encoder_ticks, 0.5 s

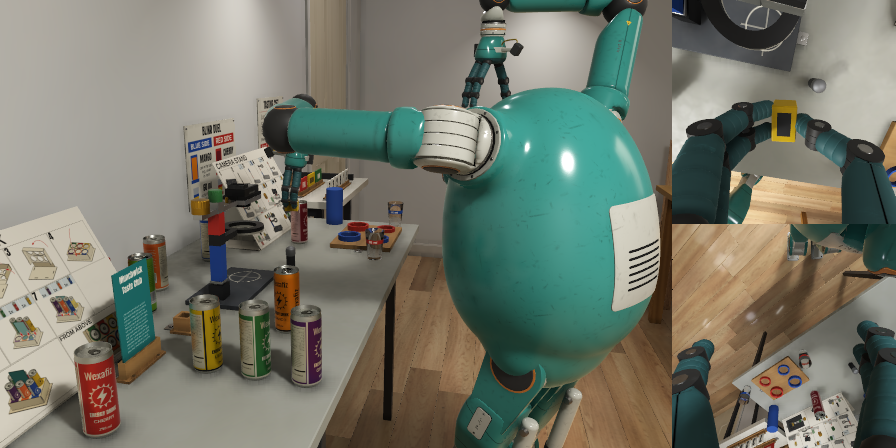R joints 6 146 44 115 -26 89 141, 243 -183 461, 0 0 -100, 0 100 0, 126, tips 0 -75 146, 12 74 147, -12 74 147. L joints 90 45 -66 75 -99 95 2, 571 172 209, 10 10 -99, 69 -73 -1, 15, tips 0 16 144, 12 -16 146, -12 -15 146. Torso joints 483. Base. Camera -602 1010 523, 74 -62 -25, -64 -77 0
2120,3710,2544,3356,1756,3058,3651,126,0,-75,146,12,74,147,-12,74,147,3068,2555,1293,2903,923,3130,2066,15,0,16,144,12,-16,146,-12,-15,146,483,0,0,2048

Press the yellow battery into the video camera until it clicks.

2120,3710,2544,3356,1755,3058,3651,126,0,-75,146,12,74,147,-12,74,147,3146,2659,1326,2833,974,3212,1837,0,0,-20,121,12,14,131,-12,17,130,483,0,0,2048
